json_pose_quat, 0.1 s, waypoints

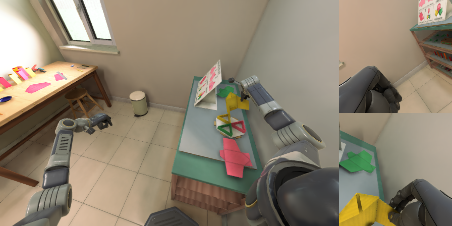R 605 -647 196, 11 -15 -98, 49 -85 18, 0, tips 15 40 124, 24 52 125, 6 51 125, -10 43 56, -22 42 51. L 680 240 92, 21 -27 -94, -77 54 -33, 0, tips 21 -44 80, 17 -48 124, 6 -43 75, -10 -40 66, -22 -39 59. Base. Camera 114 -20 675, 70 -17 -70, -23 -97 0
{"right": {"position": [0.605, -0.647, 0.196], "rotation": [0.088, 0.962, 0.257, 0.031], "gripper": 0.000, "thumb": [0.015, 0.040, 0.124], "index": [0.024, 0.052, 0.125], "middle": [0.006, 0.051, 0.125], "ring": [-0.010, 0.043, 0.056], "little": [-0.022, 0.042, 0.051]}, "left": {"position": [0.680, 0.240, 0.092], "rotation": [0.034, -0.447, 0.877, -0.171], "gripper": 0.000, "thumb": [0.021, -0.044, 0.080], "index": [0.017, -0.048, 0.124], "middle": [0.006, -0.043, 0.075], "ring": [-0.010, -0.040, 0.066], "little": [-0.022, -0.039, 0.059]}, "base": [0.000, 0.000, 0.000]}

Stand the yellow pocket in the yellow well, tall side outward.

{"right": {"position": [0.606, -0.646, 0.156], "rotation": [0.093, 0.962, 0.254, 0.026], "thumb": [0.017, 0.055, 0.119], "index": [0.021, 0.044, 0.122], "middle": [0.005, 0.042, 0.120], "little": [-0.021, 0.040, 0.052]}, "left": {"position": [0.680, 0.241, 0.092], "rotation": [0.036, -0.448, 0.876, -0.175], "index": [0.017, -0.048, 0.125], "middle": [0.006, -0.044, 0.074], "ring": [-0.010, -0.041, 0.066]}}
